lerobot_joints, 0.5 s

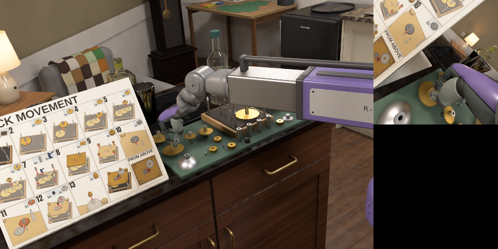R joints -43 89 152 2 -52 -3, 577 527 49, 0 0 -100, 70 71 0, 0, tips 16 41 122, 16 63 122, 6 35 82, -8 29 69, -16 31 59. Torso joints 710. Base. Camera -412 626 599, 88 -13 -45, -21 -97 -12
{"j1.pos": -43.4, "j2.pos": 89.1, "j3.pos": 152.3, "j4.pos": 1.6, "j5.pos": -51.9, "j6.pos": -2.6, "grip.pos": 0, "thumb_x.pos": 15.9, "thumb_y.pos": 40.8, "thumb_z.pos": 122.2, "index_x.pos": 15.9, "index_y.pos": 63.0, "index_z.pos": 122.4, "middle_x.pos": 6.4, "middle_y.pos": 35.1, "middle_z.pos": 82.3, "ring_x.pos": -8.3, "ring_y.pos": 28.8, "ring_z.pos": 68.7, "little_x.pos": -16.3, "little_y.pos": 31.0, "little_z.pos": 59.0, "t1.pos": 709.9, "forward.pos": 0.0, "left.pos": 0.0, "turn_left.pos": 0.0}

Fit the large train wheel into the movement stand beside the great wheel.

{"j1.pos": -43.2, "j2.pos": 92.0, "j3.pos": 148.8, "j4.pos": 1.8, "j5.pos": -54.7, "j6.pos": -2.7, "grip.pos": 1, "thumb_x.pos": 15.9, "thumb_y.pos": 51.9, "thumb_z.pos": 118.2, "index_x.pos": 16.9, "index_y.pos": 56.0, "index_z.pos": 120.4, "middle_x.pos": 7.2, "middle_y.pos": 33.7, "middle_z.pos": 77.6, "ring_x.pos": -8.2, "ring_y.pos": 28.5, "ring_z.pos": 64.8, "little_x.pos": -15.9, "little_y.pos": 31.1, "little_z.pos": 58.7, "t1.pos": 710.0, "forward.pos": 0.0, "left.pos": 0.0, "turn_left.pos": 0.0}
